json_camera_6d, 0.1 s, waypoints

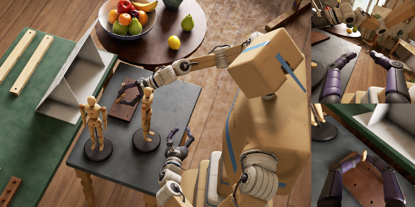R -151 -19 2005, -86 43 29, -32 -88 34, 7, tips 0 -12 145, 0 12 146. L 105 108 1846, 23 -75 62, 91 -7 -42, 29, tips 0 23 146, 0 -23 147. Base. Camera 2464, 3 -57 -82
{"right": {"position": [-0.151, -0.019, 2.005], "rotation": [-0.404, -0.198, -0.893, -0.322, -0.883, 0.341], "gripper": 0.007, "thumb": [0.000, -0.012, 0.145], "index": [0.000, 0.012, 0.146]}, "left": {"position": [0.105, 0.108, 1.846], "rotation": [-0.357, -0.660, -0.661, 0.906, -0.072, -0.417], "gripper": 0.029, "thumb": [0.000, 0.023, 0.146], "index": [0.000, -0.023, 0.147]}, "base": [0.000, 0.000, 0.000]}

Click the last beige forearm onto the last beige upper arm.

{"right": {"position": [-0.159, -0.076, 2.019], "rotation": [-0.378, -0.010, -0.926, -0.586, -0.772, 0.248], "gripper": 0.000, "thumb": [0.000, 0.011, 0.132], "index": [0.000, -0.023, 0.124]}, "left": {"position": [0.105, 0.108, 1.847], "rotation": [-0.345, -0.663, -0.664, 0.912, -0.070, -0.405], "gripper": 0.030, "thumb": [0.000, 0.023, 0.146], "index": [0.000, -0.023, 0.147]}, "base": [0.000, 0.000, -0.001]}
